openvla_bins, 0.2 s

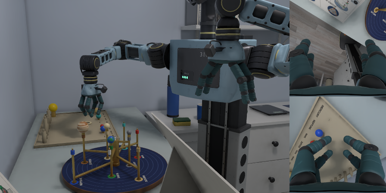R -235 72 1236, 0 98 20, -57 17 -81, 24, tips 18 -21 131, 19 20 131, -19 21 131, -19 -20 131. L 204 -7 713, 1 98 21, -70 -14 70, 112, tips 19 66 131, 19 -66 131, -19 -66 131, -19 66 131. Base. Camera 448, 0 -98 -21

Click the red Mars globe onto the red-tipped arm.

131 135 168 128 142 130 57 128 128 128 128 128 128 128 128 128 128 128 128 128 128 128 128 128 128 255 128 128 128 128 128 128 128 128 128 128 128 128 128 128 128
